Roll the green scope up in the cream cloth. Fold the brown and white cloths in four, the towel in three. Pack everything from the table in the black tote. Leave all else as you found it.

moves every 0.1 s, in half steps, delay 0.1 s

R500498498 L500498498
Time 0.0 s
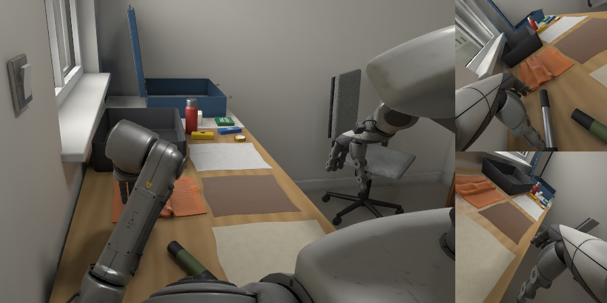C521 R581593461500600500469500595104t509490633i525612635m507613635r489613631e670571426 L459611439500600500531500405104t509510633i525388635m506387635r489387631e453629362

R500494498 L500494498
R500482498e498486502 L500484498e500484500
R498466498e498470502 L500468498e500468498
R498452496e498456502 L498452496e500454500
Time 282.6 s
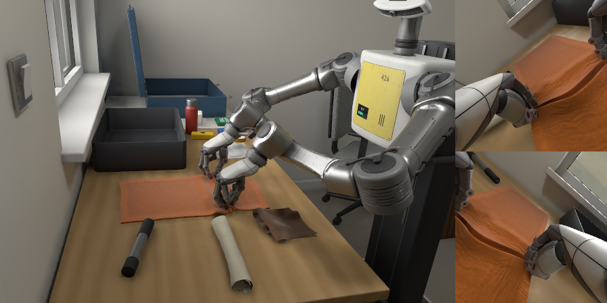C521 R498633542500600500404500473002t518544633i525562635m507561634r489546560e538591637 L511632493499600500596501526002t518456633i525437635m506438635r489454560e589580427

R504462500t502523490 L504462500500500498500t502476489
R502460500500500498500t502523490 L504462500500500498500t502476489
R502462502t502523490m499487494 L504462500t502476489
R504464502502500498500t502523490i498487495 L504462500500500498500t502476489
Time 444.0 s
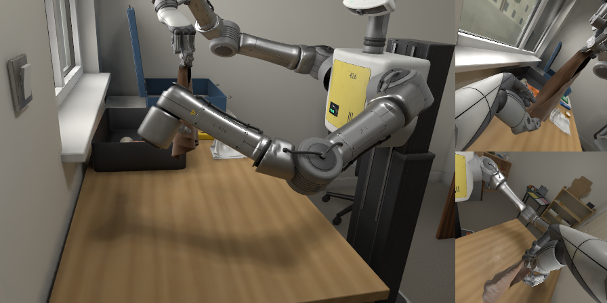C521 R475537521506600504556500417000t518548634i528555636m507551635r489547560e503526599 L475581503551541576583500445033t514474635i525425636m507425636r489456571e556579440

Rt503527487 L517512528
Rt503527487 L516510524
Rt503527487 L512506517
Rt503527487 L509506513
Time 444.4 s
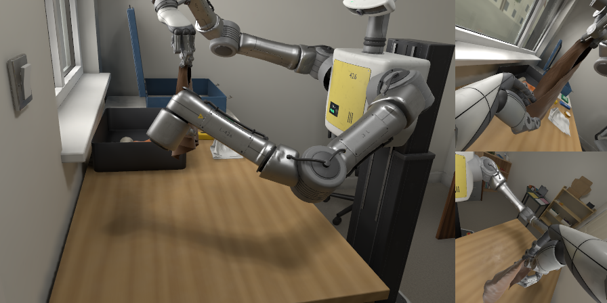C521 R476537521506600504556500417000t518548634i528555636m507551635r489547560e503526599 L478584509550541576584500445032t515474635i525425636m507425635r489456571e558583440

Rt503527487 L505502509
Rt503527487
Rt503527487
Rt503527487
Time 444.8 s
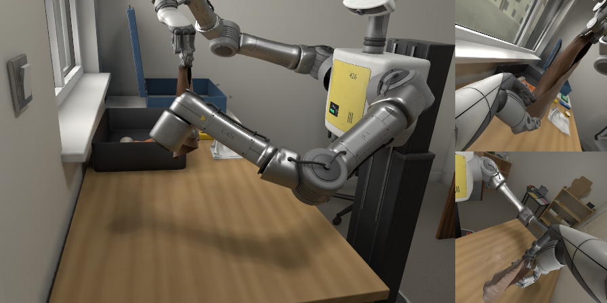C521 R475537521506600504556500417000t518548634i528555636m507551635r489547560e503526599 L479585510550541576584500445032t515474635i525425636m507425635r489456571e559584440

Rt503527487
Rt503527487
Rt503527487
Rt503527487
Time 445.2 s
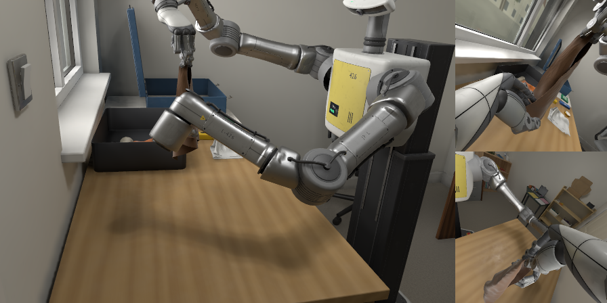C521 R476537521506600504556500417000t518548634i528555636m507551635r489547560e503526599 L479585510550541576584500445032t515474635i525425636m507425635r489456571e559584440

Rt503527487 Lt501495500i500504500m500504500
Rt503527487 Lt501493500i500505500m500505500
Rt503527487 Li500506500m500505500
Rt503527487 Lt501494500i500506500m500505500
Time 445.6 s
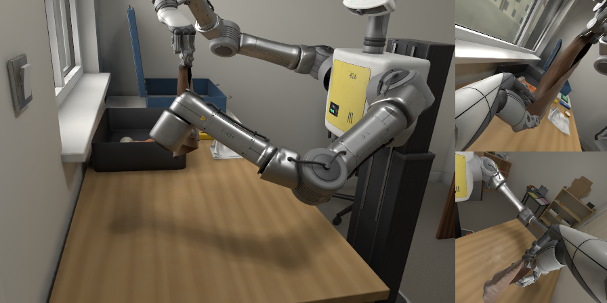C521 R475537521506600504556500417000t518548634i528555636m507551635r489547560e503526599 L479585510550541576584500445021t516468635i525430636m507430636r489456571e559584440

Rt503527487 Lt501494500i500506500m500505500
Rt503527487 Lt501495500i500506500m500506500
Rt503527487 Lt501494500i500506500m500506500
Rt503527487 Lt501495500i500506500m500506500
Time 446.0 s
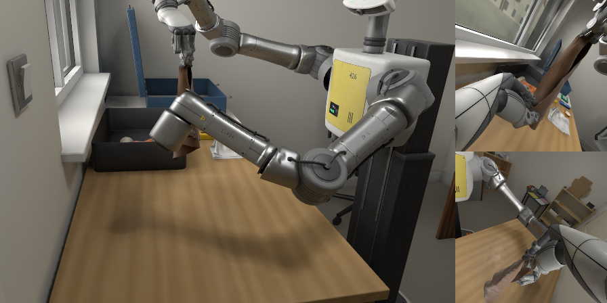C521 R475537521506600504556500417000t518548634i528555636m507551635r489547560e503526599 L479585510550541576584500445009t516462635i526437636m507436636r489456571e559584440

Rt503527487 Lt501494500i500506500m500506500
Rt503527487 Lt501495500i500506500m500506500
Rt503527487 Lt501494500i500507499m500506500
Rt503527487 Lt501494499i500507498m500506499
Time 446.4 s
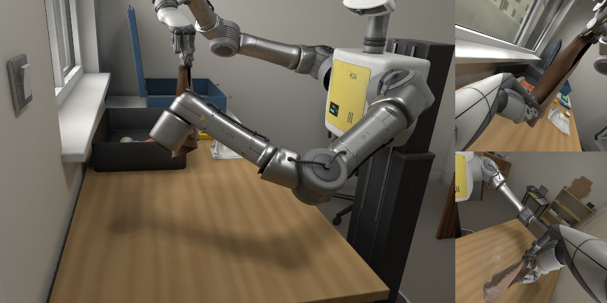C521 R475537521506600504556500417000t518548634i528555636m507551635r489547560e503526599 L479585510550541576584500445000t517456635i526443637m507443636r489456571e559584440

Rt503527487 Lt501488496i498508497m499506497r500500499
Rt503527487 Lt503476491i496512496m499511494r500500497
Rt503527487 Lt504467485i494516493m498515491r500500497
Rt503527487 Lt504467485r500500497
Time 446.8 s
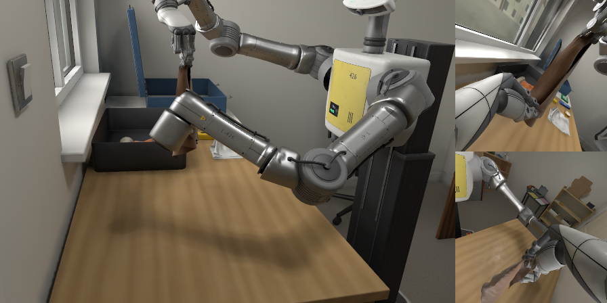C521 R475538521506600504556500417000t518548634i528555636m507551635r489547560e503526599 L479585510550541576584500445000t517455635i527445636m507446636r489456569e559584440

Rt503527487 Lt504468485r500500497
Rt503527487 Lt504468485i495517493r500500497
Rt503527487 Lt504468485r500500497
Rt503527487 Lt504469485r500499497
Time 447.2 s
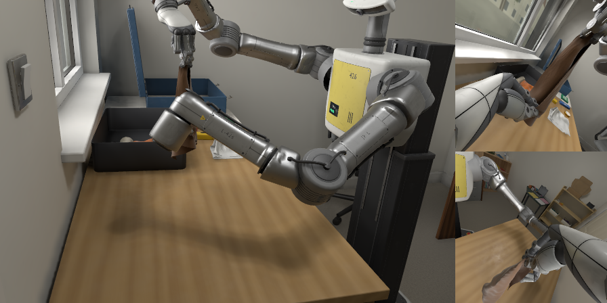C521 R475538521506600504556500417000t518548634i528555636m507551635r489547560e503526599 L479585510550541576584500445000t518455635i525444636m508447635r489456565e559584440

Rt503527487 Lt504468485i496518492r500499497
Rt503527487 Lt504468485r500499497
Rt503527487 Lt504468485r500499498
Rt503527487 Lt504469485i494516493
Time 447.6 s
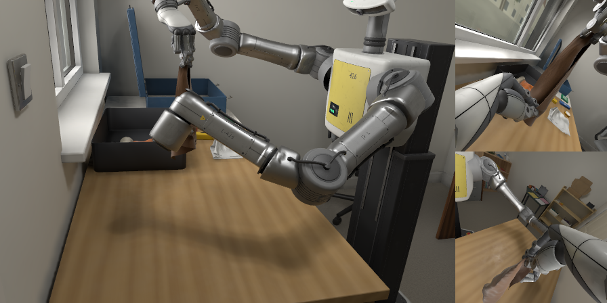C521 R475538521506600504556500417000t518548634i528555636m507551635r489547560e503526599 L479585510550541576584500445000t518454635i527446636m508447635r489455561e559584440

Rt503527487 Lt504469485r500499499
Rt503527487 Lt504468486
Rt503527487 Lt504468485i492513494
Rt503527487 Lt504468485
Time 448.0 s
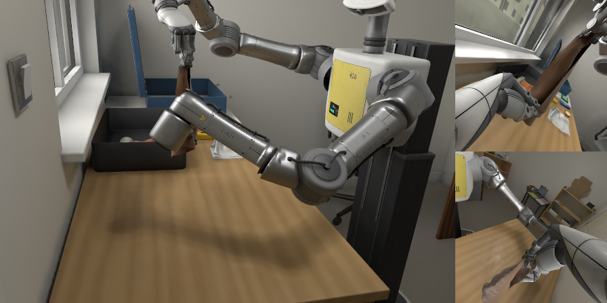C521 R475538521506600504556500417000t518548634i528555636m507551635r489547560e503526599 L479585510550541576584500445000t518454635i529448635m508447635r489454560e559584440

Rt503527487 Lt504468485
Rt503527487 Lt504468486
Rt503527487 Lt504468486
Rt503527487 Lt504468486
Rt503527487 Lt504468486m497514492
R502498502500502500500t503527487e502492496 L504498500498500502500t504468486
R501498506500508500500t503527487 L504496496496498502500t504468486
R501498510500514500500t503527487 L505494490492494503500t504469486
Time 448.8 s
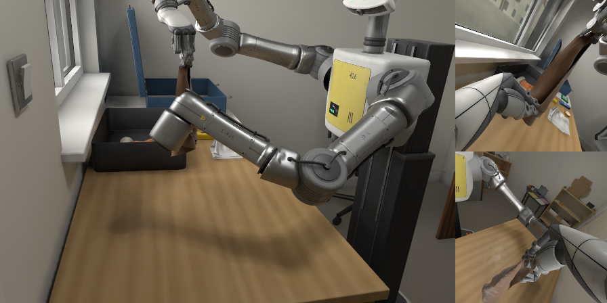C521 R475538520506600504555500417000t518548634i528555636m507551635r489547560e503525599 L479585510550541576584500445000t518453635i529447635m506448635r489454560e559584439

R501502512500518500500t503527487 L507492487488492503500t504469486
R499504512500522500500t503527487 L510492485484490502500t504469486
R499504512500526502500t503527487 L508490483483490504500t504469486
R499504514500528502500t503527487 L508490483483490504500t504469486
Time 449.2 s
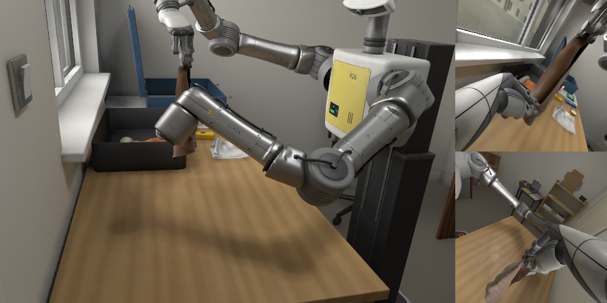C521 R475538522506600503544500410000t518548634i528555636m507551635r489547560e503527605 L479584507545548575586497450000t518452635i529447635m505449635r489454560e562582435

R499504514498528502500t503527487 L508490483481490504500t504469486
R499504514498528502500t503527487 L510490485481490504500t504469486
R499506512500526500500t503527487 L508488485483490504500t504469486
R499508512500526500500t503527487 L508490483484490502500t504469485
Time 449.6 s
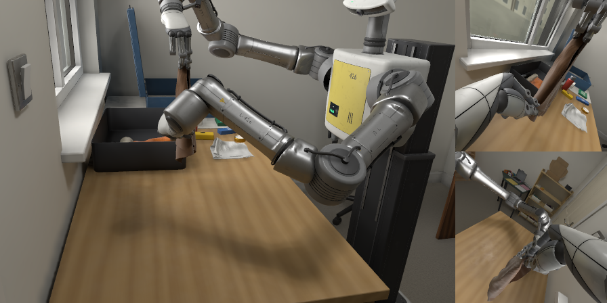C521 R474539524505600502526500403000t518548634i528555636m507551635r489547560e502529613 L480583503538558571590494457000t518452635i529447635m505449634r489454560e565578430

R499508512500528502500t503527487 L508488483482490502500t504469485
R499508512498528502500t503527487 L508488485481490504500t504470485
R499508512498528502500t503527487 L509486487481490504500t504470486
R499510512500526500500t503527487 L507486487483490504500t504470486
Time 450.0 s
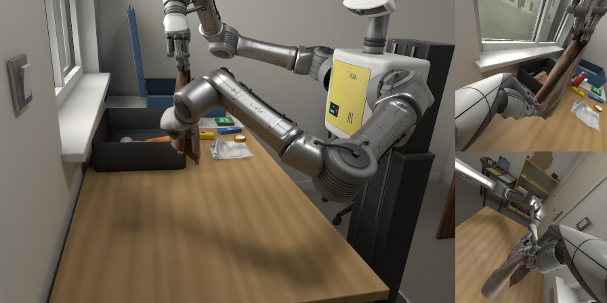C521 R473541526505600501506500400000t518548634i528555636m507550634r489547560e502531620 L481582499532568566593491465000t518452635i529447635m505449634r489454560e568573426

R499512510500526500500t503527487e502500522 L507486487483490504500t504470486
R499512510500528502500t503527487 L507488487484490502500t504470486
R499512510500528502500t503527487 L507488487482490502500t504470486
R501512510500528502500t503527487 L507486487481490504500t504470486
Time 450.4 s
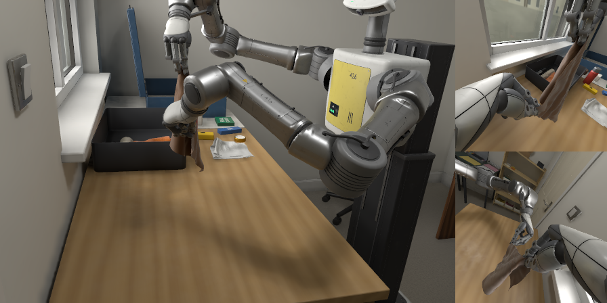C521 R472544528504600500487500401000t518548634i528555636m507550634r489547560e503531626 L482580496526576560596489473000t518452635i529447635m505449634r489454560e570568422

R499512508500528502500t503527487 L505486488481490504500t504470486
R499514508500528502500t503527487 L505486488483490504500t504470486
R499514508500526502500t503527487 L507486489483490504500t504470486e503470492
R501514508500526502500t503527487 L507486489481490504500t504470486e501470494
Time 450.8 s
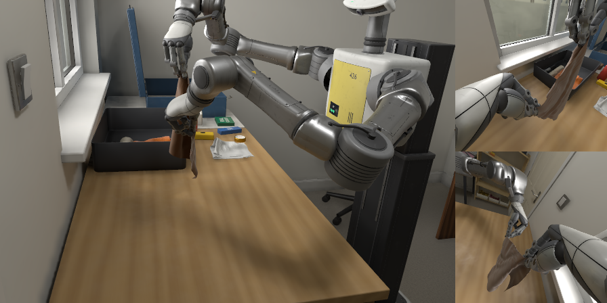C521 R472547529503600499467500406000t518548634i528555636m507550634r489547560e503532630 L483578492519584551598489481000t518452635i529447635m505450634r489454560e571563420

R501514508500528500500t503527487 L507484489481490504500t504470486
R501516506500528500500t503527487 L505486490482488502500t504470486
R499518506502528502500t503527487 L505486490484488502500t504470486
R499518506502528502500t503527487 L505486492483490504500t504470486
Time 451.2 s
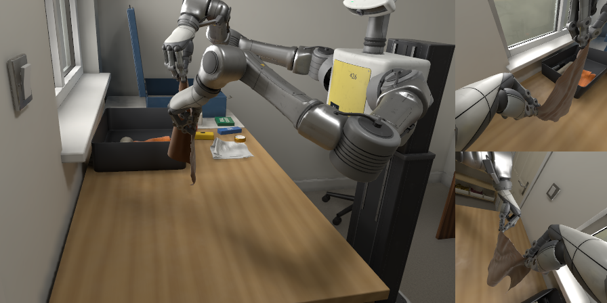C521 R471550530503600498450500414000t518548634i528555636m507550634r489547560e504533633 L484575489514590541599489490000t518452635i529447635m505450634r489454560e572557419

R501516506500528502500t503527487 L505484490481490504500t504470486
R502518504500526500500t503527487 L505484492481490504500t504470486
R502518504502526500500t503527487 L505486492482490502500t504470486
R502518502502528502500t503527487 L505486492484490502500t504470486
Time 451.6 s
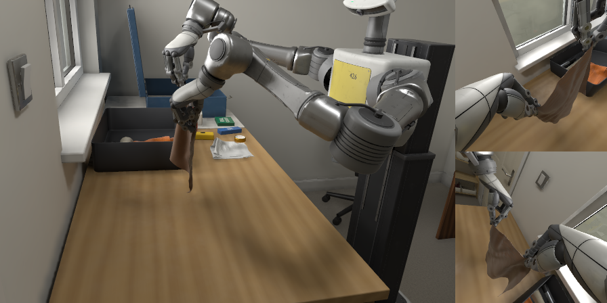C521 R471555531502600499432500427000t518548634i528555636m507550634r489547560e504534634 L484572487508595530600492500000t518452635i529447635m505450634r489454560e571552419

R502518500500528502500t503527487 L505484494483490504500t504470486
R502520500500528500500t503527487 L504484496481490504500t504470486
R502520502502528500500t503527487 L502484496481490504500t504470486
R502518502502526502500t503527487 L502486496482490502500t504470486
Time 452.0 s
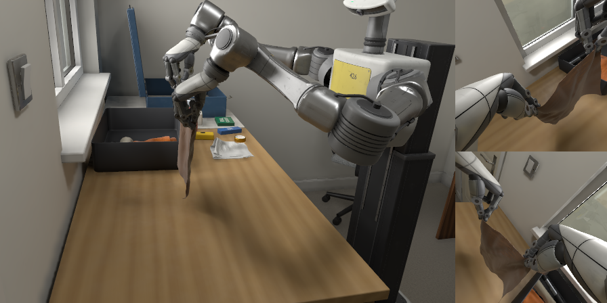C521 R471559531501600499420500440000t518548634i528555636m507550634r489547560e503535632 L484570485504598520600494507000t518452635i529447635m505450634r489454560e570550420

R504520500502526502500t503527487e496502481 L504486496482490502500t504470486
R502520500500526500500t503527487e496504481 L504486496483490504500t504470486
R502516500500524500500t503527487e496504480 L502488498485492505500t504470486
R502514498502520502500t503527487e496506481 L502490498488494503500t504470486
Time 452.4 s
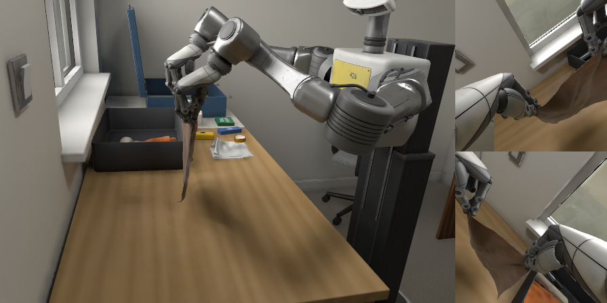C521 R471563531500600500410500456000t518548634i528555636m507550634r489547560e503535630 L484568483501600508599498515000t518452635i529447635m505451634r489454560e568546421

R502510498502514502500t503527487e497500486 L502490500490494501500t504470486
R504506500502510500500t503527487e499500494 Lt504470486
R504502502t503527487 L502496502496498500500t504470486
Rt503527487 Lt504470486
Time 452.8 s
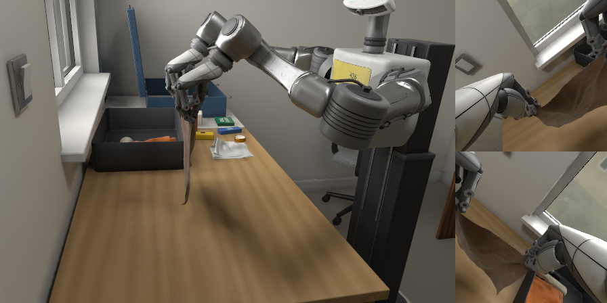C521 R471566531500600500406500466000t518548634i528555636m507550634r489547560e502535627 L484566482500600501598500519000t518452635i529447635m505451633r489454560e566544423

Rt503527487 Lt504470486
Rt503527487 Lt504470486
Rt503527487 Lt504470486
Rt503527487 Lt504470486
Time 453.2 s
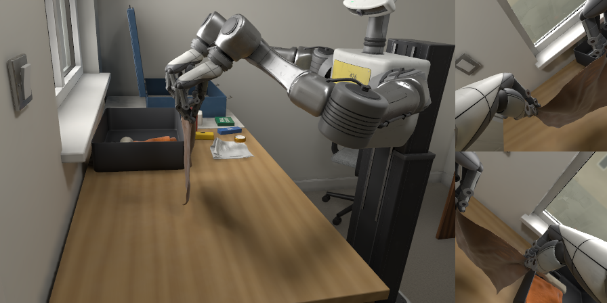C521 R471566531500600501406500467000t518548634i528555636m507550634r489547560e502535627 L484566482500600500598500520000t518452635i529447636m505451633r489454560e566544423

R502498500t503527487 Lt504470486
Rt503527487 Lt504470486
Rt503527487 Lt504470486
R502498502498500500500t503527487 Lt504470486
Rt503527487 Lt504470486
Rt503527487 Lt504470486
Rt503527487 Lt504470486
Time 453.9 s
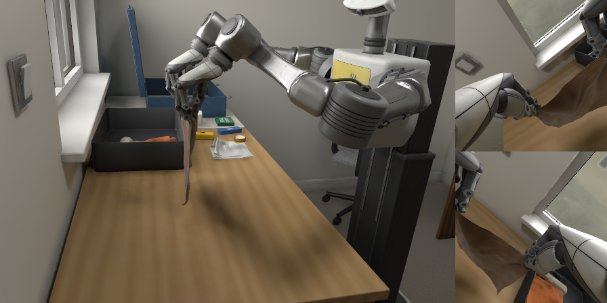C521 R471566531500600500406500467000t518548634i528555636m507550634r489547560e502536627 L484566482500600500598500520000t518452635i529447636m505451633r489454560e566544423

Rt503527487 Lt504470486
R494498499t503527487 L496498500t504470486
R484500496t503527487 L486500497t504470486
R474504495t503527487 L475504493t504470486
R469508493t503527487 L467506491t504470486
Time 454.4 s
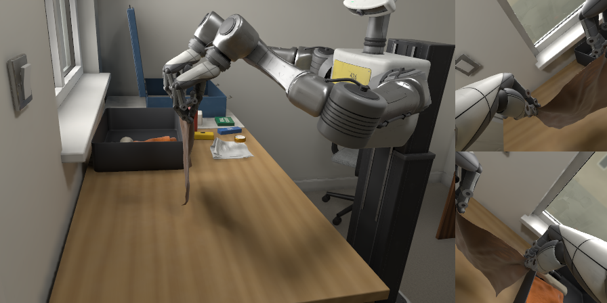C521 R469566530500600500406500467000t518548634i528555636m507550634r489547560e502536627 L482566482500600500598500519000t518452635i529447636m505451633r489454560e565544423

R465512492t503527487 L465510490t504470486
R463516492t503527487 L465516492t504470486
R466522495t503527487 L467522493t504470486
R471528493t503527487 L469526491t504470486
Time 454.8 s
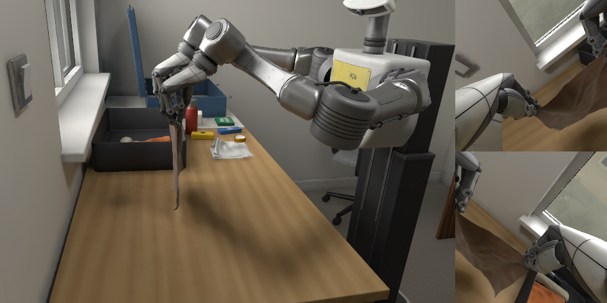C521 R461569528501600500406501467000t518548634i528555636m507550634r489547560e502538624 L474570479500600500598500519000t518452635i529447636m505451633r489454560e563546426

R480532496t503527487 L480532496t504470486
R494536499t503527487 L496536500t504470486
R512536503t503527487 L514534503t504470486
R525532507t503527487 L525532507t504470486
